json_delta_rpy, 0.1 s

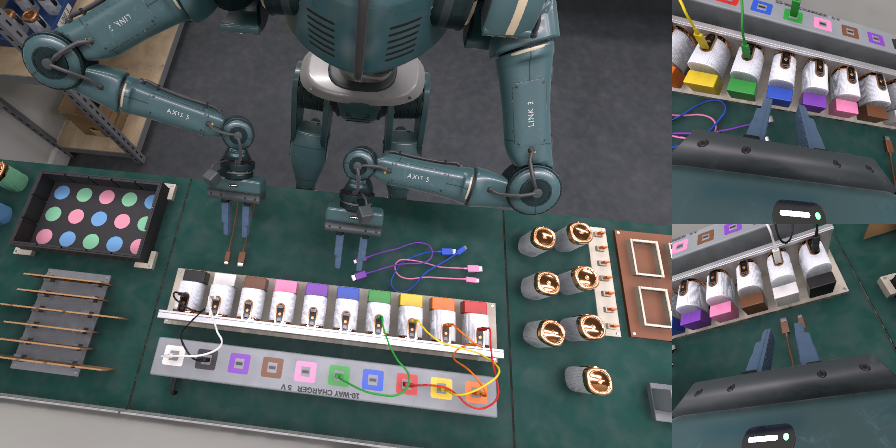R 377 -232 77, 76 -3 -65, -4 -100 0, 30. L 424 19 86, 79 -1 -61, -2 -100 -1, 34. Base. Camera 608 19 825, -34 -5 -94, -12 99 -1

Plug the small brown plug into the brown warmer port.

{"base": {"forward": 0.3, "left": -10.3, "turn_left": -0.1}}
